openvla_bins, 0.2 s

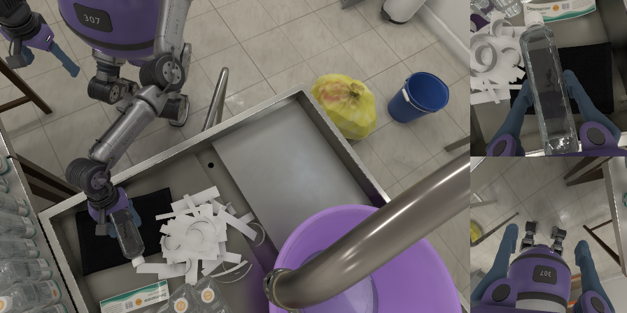R -450 -227 706, -11 33 94, -97 -26 -3, 100. L -301 188 784, 11 70 71, -89 39 -24, 51. Camera 1684, 11 -33 -94

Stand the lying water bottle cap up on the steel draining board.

128 128 128 128 128 128 255 128 128 128 128 128 128 112
